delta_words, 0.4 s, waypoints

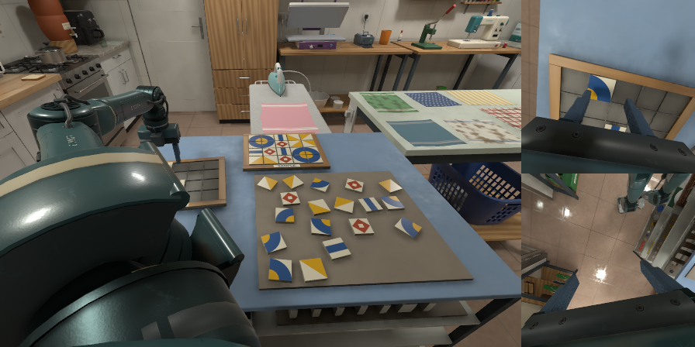R 437 166 -239, 0 100 0, -58 0 82, 110. L -307 447 645, -1 100 -1, 99 1 14, 60. Base. Head 55 38. Camera 1407, 0 61 79, 100 0 0

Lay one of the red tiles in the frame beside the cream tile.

R right 0 L right 137 up 14 near 51 tipaway 0 B500500500 E500500
